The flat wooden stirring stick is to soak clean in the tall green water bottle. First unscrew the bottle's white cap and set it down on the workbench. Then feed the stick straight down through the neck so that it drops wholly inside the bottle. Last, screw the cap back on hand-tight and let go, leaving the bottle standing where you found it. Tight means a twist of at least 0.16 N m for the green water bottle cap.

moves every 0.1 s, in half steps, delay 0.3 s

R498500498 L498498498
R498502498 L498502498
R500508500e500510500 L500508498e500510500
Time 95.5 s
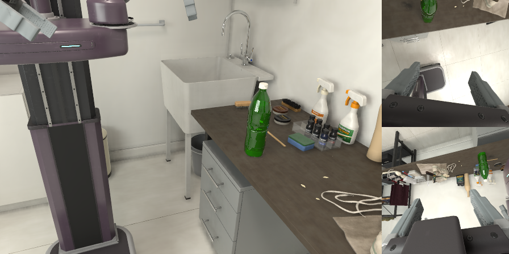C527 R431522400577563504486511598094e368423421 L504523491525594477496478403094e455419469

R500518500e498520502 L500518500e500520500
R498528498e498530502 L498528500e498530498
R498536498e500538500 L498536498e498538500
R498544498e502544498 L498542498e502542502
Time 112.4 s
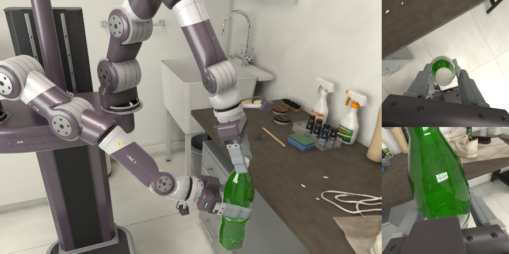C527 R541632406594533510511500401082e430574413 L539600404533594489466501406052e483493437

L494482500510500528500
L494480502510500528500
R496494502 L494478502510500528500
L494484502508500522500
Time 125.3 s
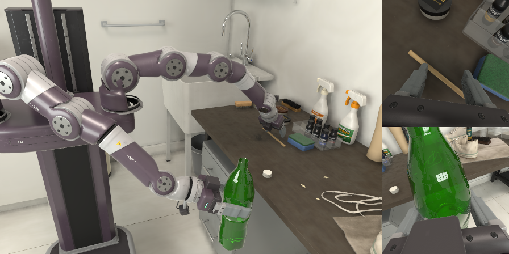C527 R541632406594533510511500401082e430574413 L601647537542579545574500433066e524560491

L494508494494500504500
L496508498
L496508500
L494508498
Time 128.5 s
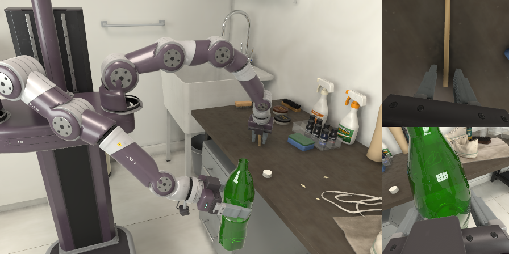C527 R542632406594533510511500401082e430574413 L579649522513593534593500465033e524546487

L498498500500486500500
L498500500500480500500
L498502500500482500500
L498502500500488500500
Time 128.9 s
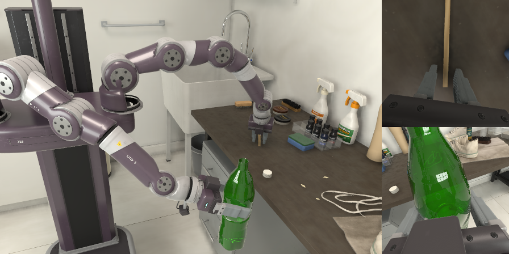C527 R542632406594533510511500401082e430574413 L580649522513593534594500466033e524547487

L498504500
L498508502
L498508502
R498498502 L496498500
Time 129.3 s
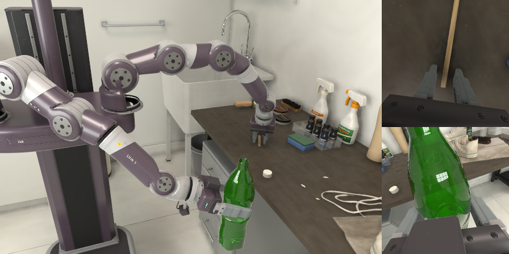C527 R542632406594533510511500401082e430574413 L580650522508593535597500478033e525550486

hold
L498498502
hold
hold
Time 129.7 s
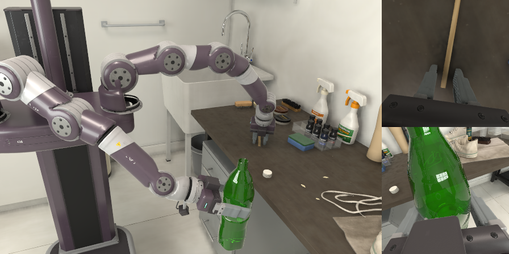C527 R541632406594533510511500401082e430575413 L580651522508593535598500478033e525551486

hold
L498498502500500500467
hold
hold
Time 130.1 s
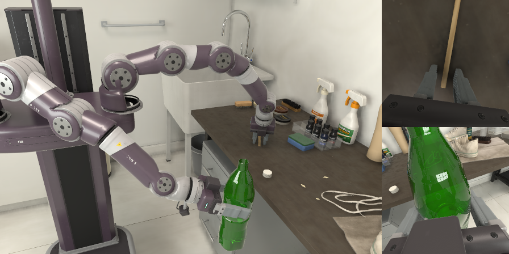C527 R542632406594533510511500401082e430575413 L580651522508593535598500478033e525551486

hold
hold
hold
L506476498496492492500
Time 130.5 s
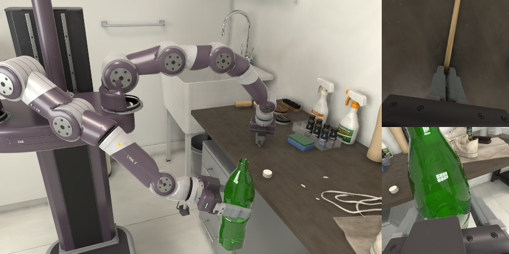C527 R542632406594533510511500401082e430575413 L580651522507593535598501478009e525551486

L512452490490484484500
L506434464482476478500
L497426436476470478500
L491424420472466478500
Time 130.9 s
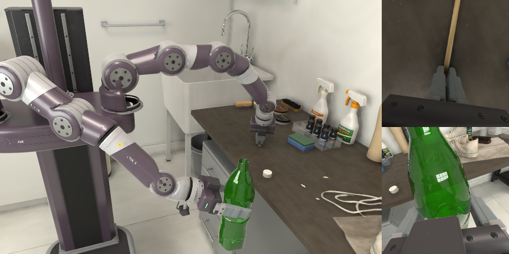C527 R542632406594533510511500401082e430575413 L581650522509593534598498481009e525549486

L487426418470464478500
L485426418470462478500
L483424420470462478500
L479422424470460476500
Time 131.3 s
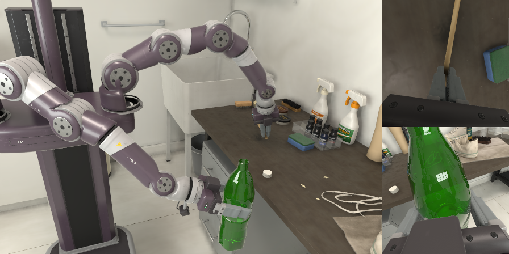C527 R542632406594533510511500401082e430575413 L582635510519595523598479504009e521531483

L477420426470458476500
L469422426472462478500
L461428428476470482500
L455436426480480484500
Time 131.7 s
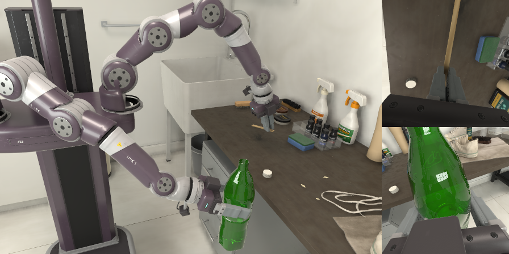C527 R542632406594533510511500401082e430575413 L579619492532594511586466537009e512513476

L449444421484488486500
L447446419486494486500
L447444417486496484500
L449442413484498484500
